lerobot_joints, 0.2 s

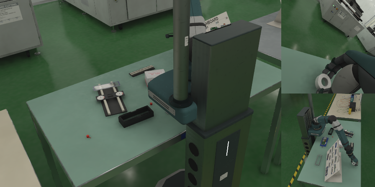R joints 33 56 86 0 0, 624 -346 34, 0 0 -100, 84 -55 0, 33, tips 15 22 124, 24 69 125, 7 70 125. Torso joints 662. Base. Camera -752 731 871, 72 -41 -56, -53 -85 -7
{"j1.pos": 32.9, "j2.pos": 56.3, "j3.pos": 86.5, "j4.pos": 0.2, "j5.pos": 0.2, "grip.pos": 34, "thumb_x.pos": 14.7, "thumb_y.pos": 21.8, "thumb_z.pos": 124.2, "index_x.pos": 24.4, "index_y.pos": 69.4, "index_z.pos": 125.4, "middle_x.pos": 6.7, "middle_y.pos": 70.5, "middle_z.pos": 124.9, "t1.pos": 661.7, "forward.pos": 0.0, "left.pos": 0.0, "turn_left.pos": 0.0}

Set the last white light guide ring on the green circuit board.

{"j1.pos": 32.8, "j2.pos": 51.5, "j3.pos": 88.0, "j4.pos": 3.7, "j5.pos": 0.2, "grip.pos": 19, "thumb_x.pos": 15.8, "thumb_y.pos": 26.9, "thumb_z.pos": 123.8, "index_x.pos": 23.9, "index_y.pos": 66.0, "index_z.pos": 124.7, "middle_x.pos": 6.7, "middle_y.pos": 69.5, "middle_z.pos": 124.7, "t1.pos": 661.7, "forward.pos": 0.0, "left.pos": 0.0, "turn_left.pos": 0.0}
